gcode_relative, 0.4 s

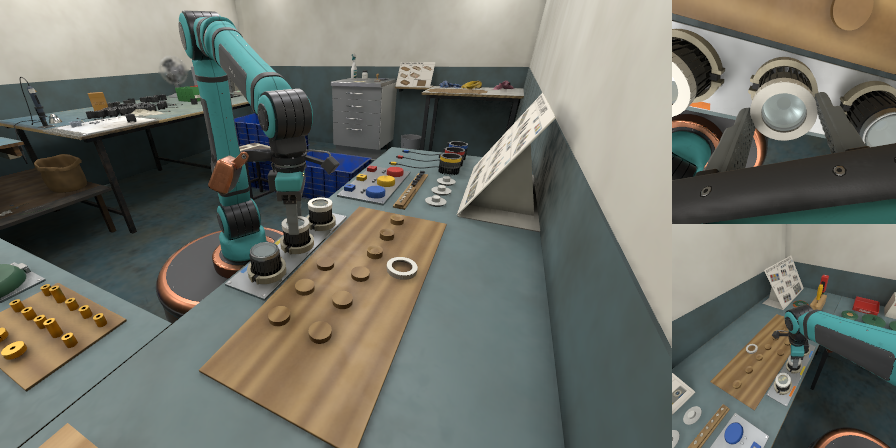R 408 -408 63, 0 -1 -100, 15 -99 1, 58. Camera 585 -986 391, -13 86 -49, 99 14 -2

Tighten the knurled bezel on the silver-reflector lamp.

G91 G1 X0.8 Y0.2 Z-0.1 A0.0 B0.0 C0.2 S69.4
